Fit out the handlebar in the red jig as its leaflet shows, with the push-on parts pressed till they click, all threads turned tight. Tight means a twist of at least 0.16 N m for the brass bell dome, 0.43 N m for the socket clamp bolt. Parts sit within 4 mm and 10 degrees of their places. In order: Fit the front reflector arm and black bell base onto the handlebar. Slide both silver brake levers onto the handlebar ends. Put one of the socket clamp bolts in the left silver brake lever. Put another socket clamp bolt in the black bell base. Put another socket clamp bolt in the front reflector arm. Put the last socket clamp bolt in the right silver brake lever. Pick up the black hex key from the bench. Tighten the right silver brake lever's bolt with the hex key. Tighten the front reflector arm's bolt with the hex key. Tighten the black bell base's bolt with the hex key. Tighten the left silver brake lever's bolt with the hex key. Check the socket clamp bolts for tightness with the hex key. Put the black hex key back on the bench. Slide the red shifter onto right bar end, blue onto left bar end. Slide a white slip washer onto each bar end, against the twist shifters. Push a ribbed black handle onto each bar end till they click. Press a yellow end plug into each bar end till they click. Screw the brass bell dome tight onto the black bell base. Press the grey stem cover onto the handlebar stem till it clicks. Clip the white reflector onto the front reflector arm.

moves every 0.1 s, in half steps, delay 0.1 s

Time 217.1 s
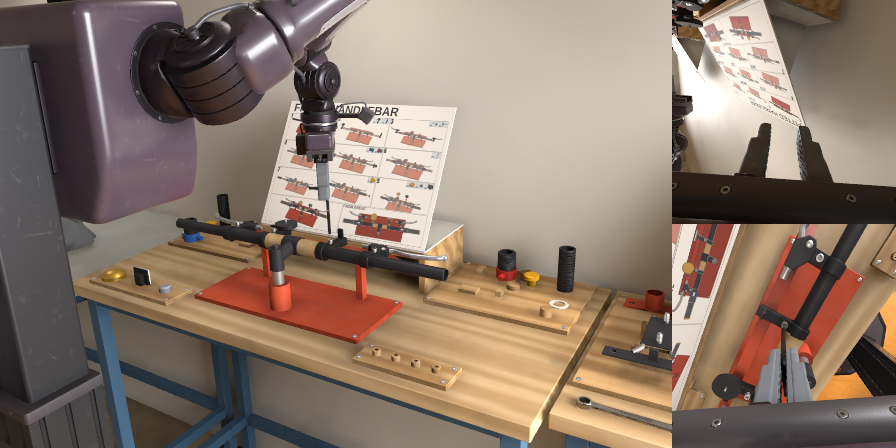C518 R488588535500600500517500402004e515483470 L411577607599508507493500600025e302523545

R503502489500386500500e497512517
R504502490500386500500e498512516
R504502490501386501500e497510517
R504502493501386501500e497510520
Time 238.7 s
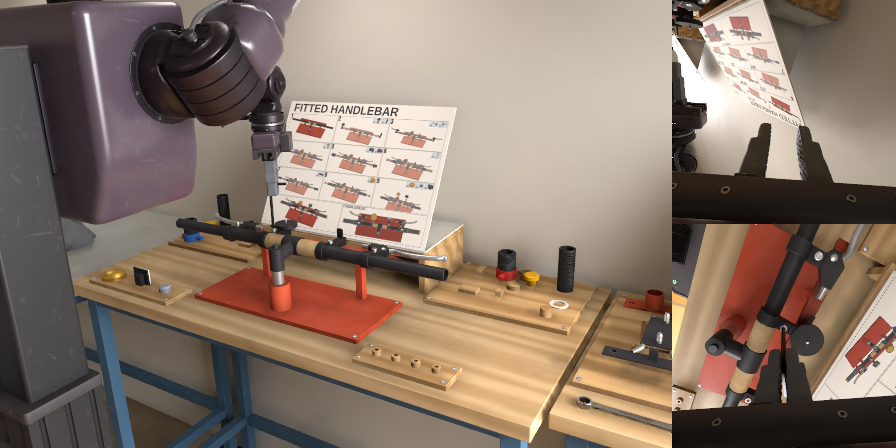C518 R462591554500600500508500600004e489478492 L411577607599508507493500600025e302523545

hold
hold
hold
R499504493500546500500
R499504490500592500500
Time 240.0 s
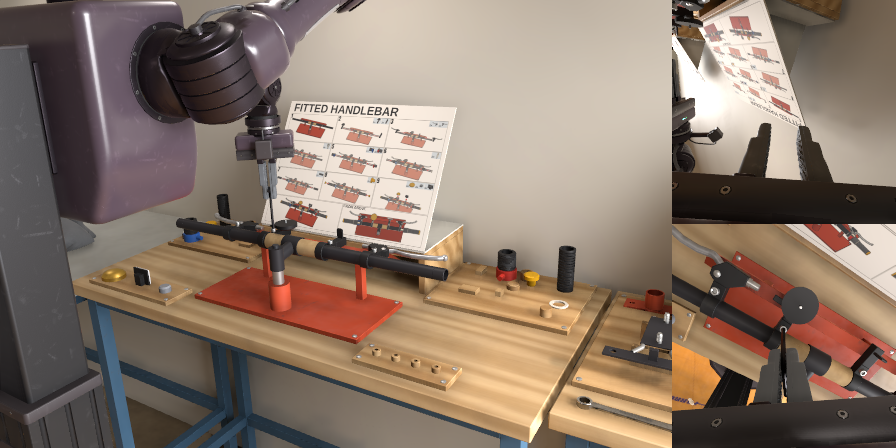C518 R460591553500600500598500482004e500492494 L411577607599508507493500600025e302523545

R494504497500610500500
R494504500500608500500e491530520
R496504501500608500500e487514515
R497504500500608500500e483504514
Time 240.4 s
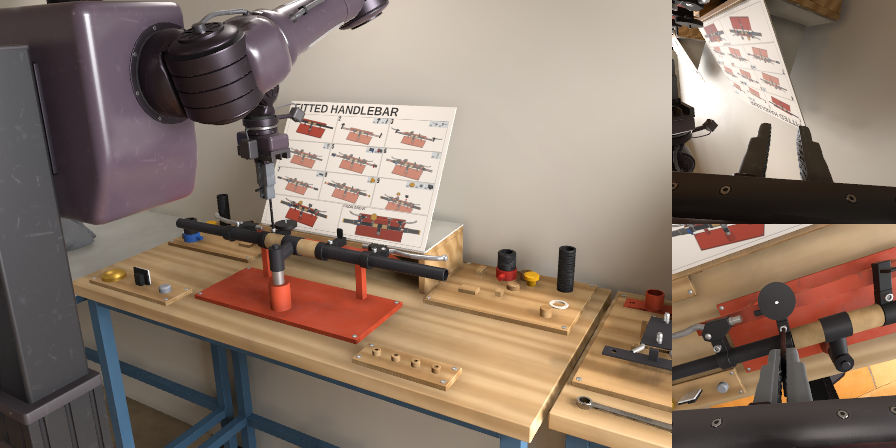C518 R459591554500600500553500415004e501497496 L411577607599508507493500600025e302523545

R499504501500608500500
R499504501500610500500e487514515
R501504501500610500500e489514514
R503504500500608500500e487508513
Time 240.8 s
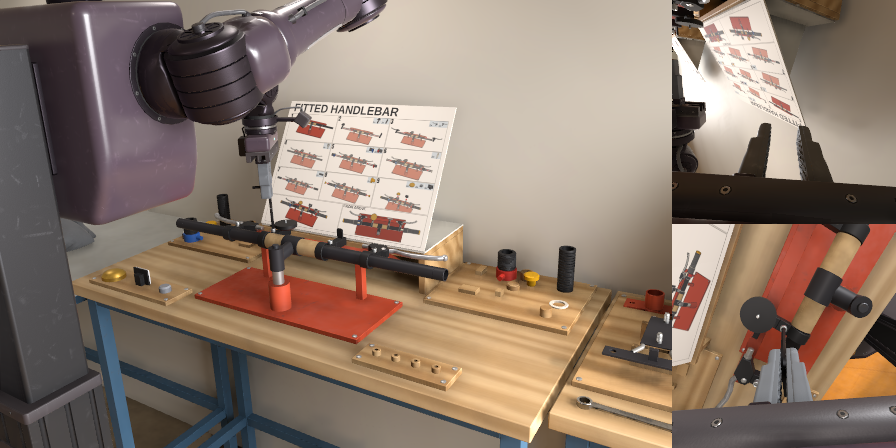C518 R458591555500600500483500401004e500497496 L411577607599508507493500600025e302523545

R503504500500608500500e487510513
R504504499500608500500e487508513
R506504497500608500500e491514511
R506504497500610500500e491512511
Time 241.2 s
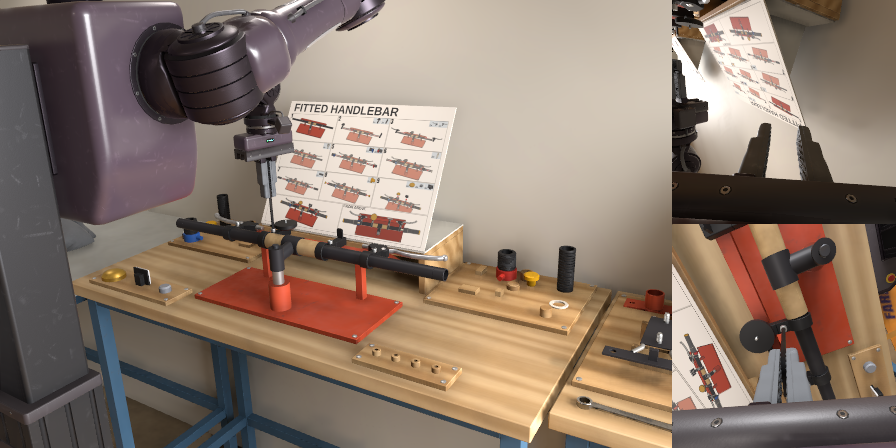C518 R459591556500600500416500445004e500497496 L411577607599508507493500600025e302523545

R507504496500610500500
R506502494501600499500
R504492496501554499500
R501482499500500500500
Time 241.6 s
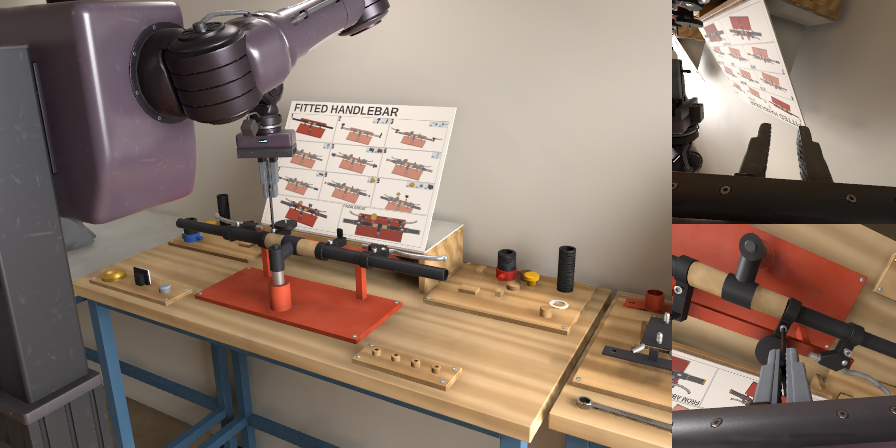C518 R461591556500600500404500527004e502500496 L411577607599508507493500600025e302523545

R499480499500446500500
R493484496500404500500
R492492491500388500500
R492498491500388500500e473480510
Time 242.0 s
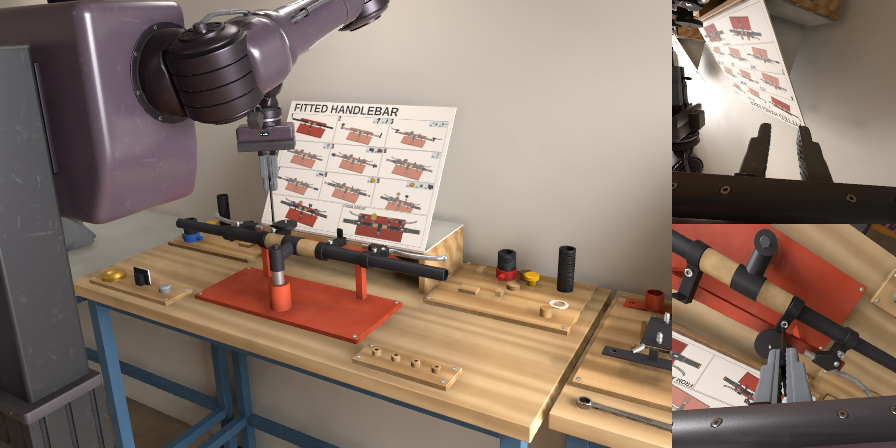C518 R460588557500600500401500489004e501496496 L412577607599508507493500600025e302523545

R494502491500386500500e470478510
R496502490500386500500e473480510
R496502487500386500500e474480508
R496502487500386500500e472482508
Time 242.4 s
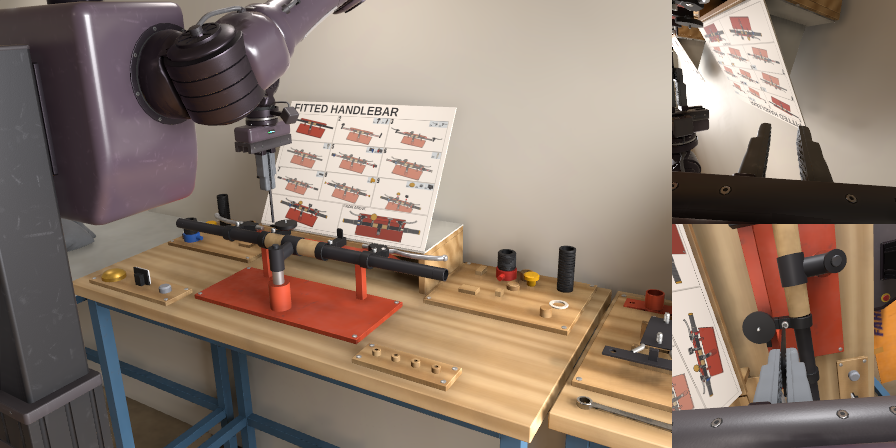C518 R459588556500600500453500412004e496488494 L411577607599508507493500600025e302523545

R499502487500386500500e473482507
R500502489500386500500e473482507
R502502490500386500500e470482507
R503502489500386500500e470484507
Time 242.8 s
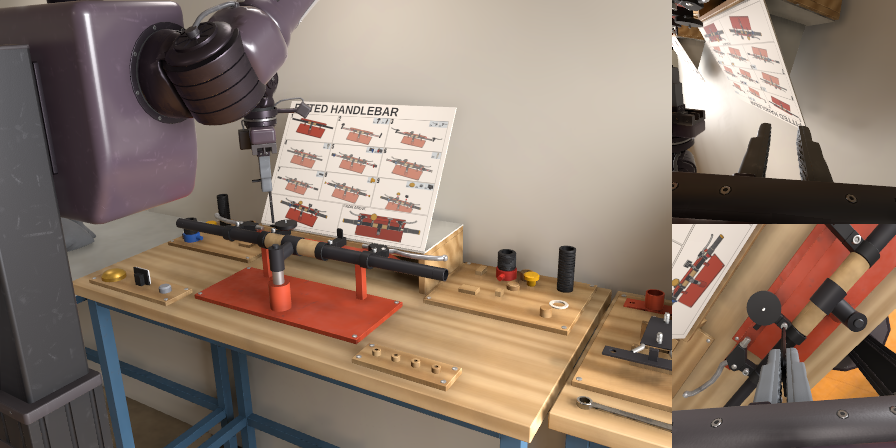C518 R459588554500600500538500407004e492480493 L411577607599508507493500600025e302523545

R504500490501386501500e470486507
R504500490501386501500e469488508
R506502492500386500500e473496512
R506502494500386500500e481506515
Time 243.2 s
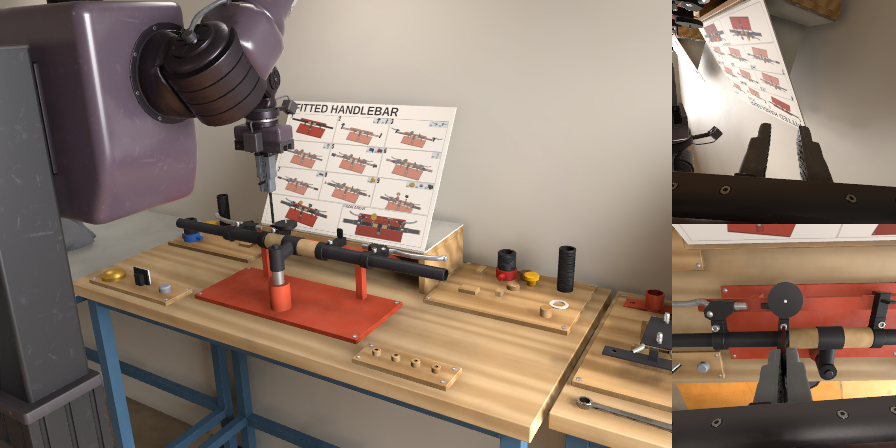C518 R460588553500600500595500469004e487474491 L411577607599508507493500600025e302523545

R507502496500386500500e491514517
R507502496500386500500e498520518
R506502497500386500500e503524520
R504502499500386500500e500524520
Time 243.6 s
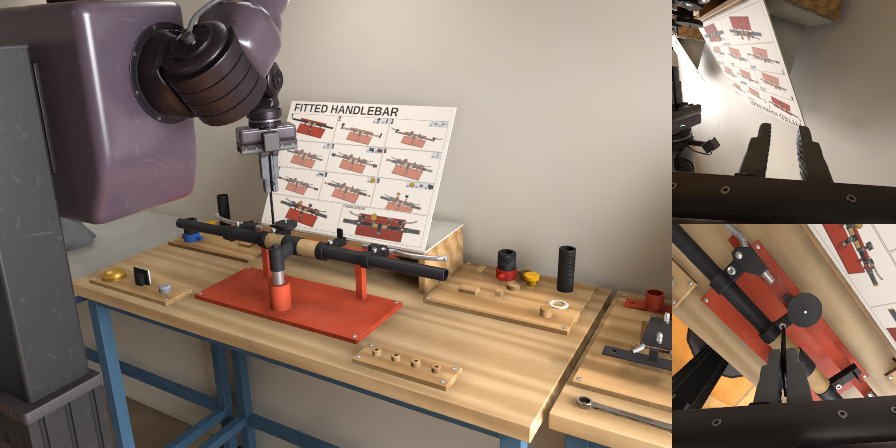C518 R461588553500600500590500544004e486474490 L411577607599508507493500600025e302523545

R503502500500386500500e495522521
R501502501500386500500e495524521
R499502501500386500500e497526523
R500502500500394500500
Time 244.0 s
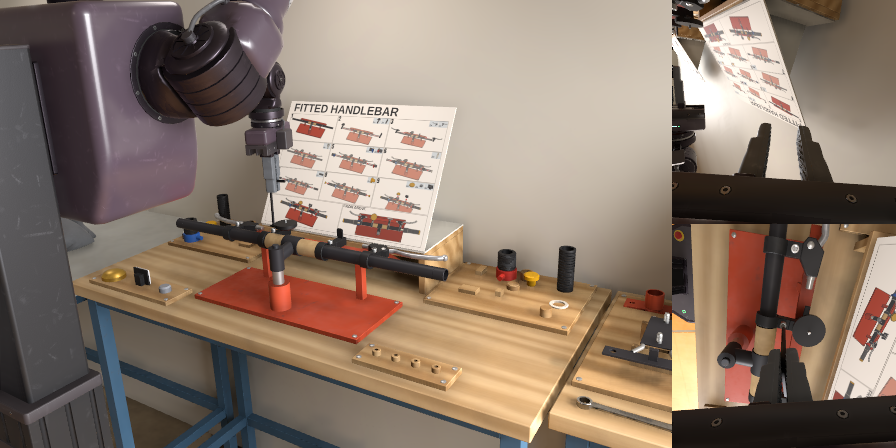C518 R462588554500600500514500599004e487475491 L411577607599508507493500600025e302523545

R501502499500434500500
R499500496500476500500
hold
hold
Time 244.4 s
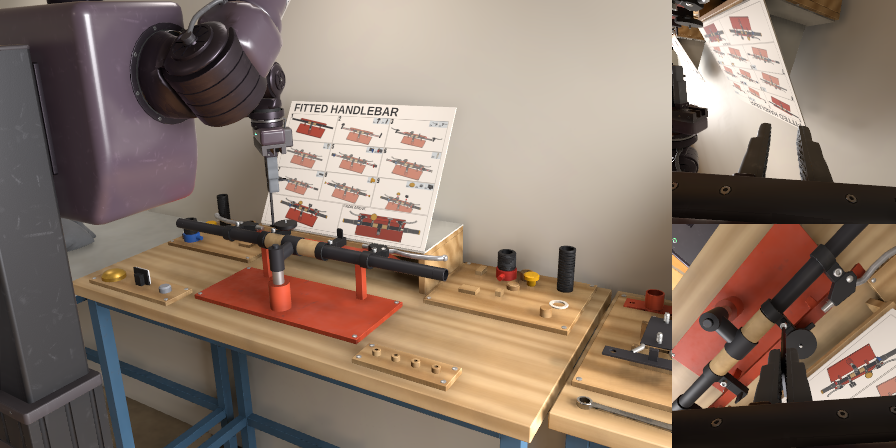C518 R462588555500600500474500596004e485474491 L411577607599508507493500600025e302523545

R499508496
R499514496e501532527
R499518496e505536528
R501516496e505536526
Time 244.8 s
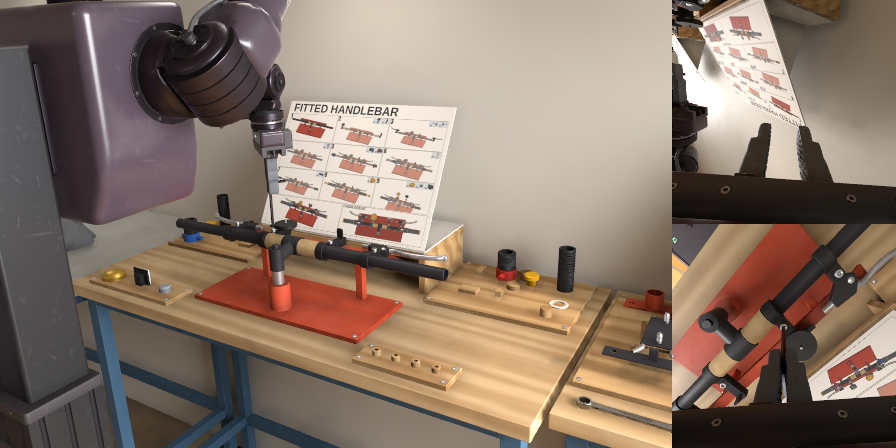C518 R461590555500600500474500596004e487476493 L411577607599508507493500600025e302523545

R501510496
hold
hold
hold
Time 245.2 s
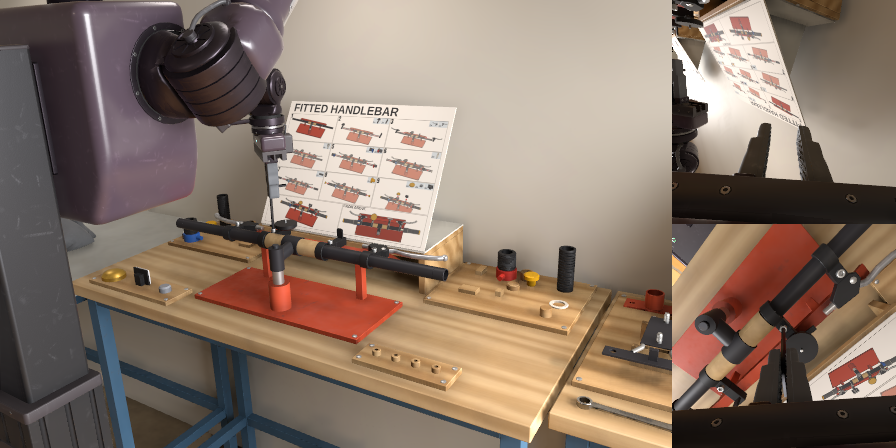C518 R462592555500600500474500596004e487477493 L411577607599508507493500600025e302523545

R500504492500548500500
R500504489500598500500
R499504487500616500500
R497504489501618501500
